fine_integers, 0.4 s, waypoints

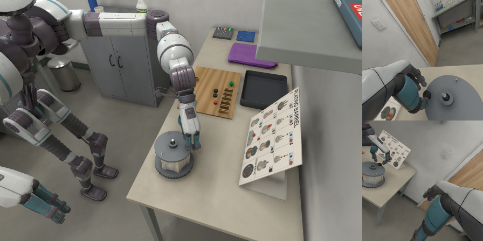R 515 -496 340, 0 0 -100, 100 0 0, 119, tips 21 -14 152, 30 130 154, 6 130 155. L 796 -94 176, -1 0 -100, -59 81 1, 31, tips 22 -32 153, 34 -84 155, 8 -83 154. Base. Camera 915 -585 844, -20 65 -73, 96 27 -2
51497,-49620,33988,-22209,-22213,-14,11900,2127,-1356,15191,2995,12960,15360,573,13029,15451,79639,-9390,17634,9651,-29856,-83,3120,2180,-3224,15287,3389,-8422,15452,831,-8347,15430,0,0,0

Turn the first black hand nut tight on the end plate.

51526,-49607,33963,-22206,-22218,2,11900,2125,-1353,15192,2996,12954,15362,572,13023,15453,79556,-9409,17776,17762,-25914,-58,3178,2194,-3188,15286,3408,-8397,15447,857,-8361,15428,8,-2,0
